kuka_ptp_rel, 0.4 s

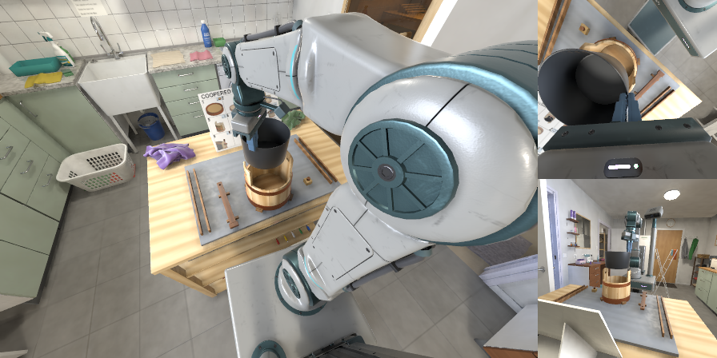R joints -12 -8 -3 113 -3 71 -41, 403 42 1197, 7 -3 -100, -76 64 -7, 3. Torso joints 543. Base. Head -18 51. Camera -4 126 1548, 60 -20 -78, -31 -95 0

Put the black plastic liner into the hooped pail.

PTP_REL {A1 0.26, A2 -2.18, A3 -0.46, A4 2.42, A5 -0.18, A6 -0.32, A7 -1.29}
GRIP(0.1)
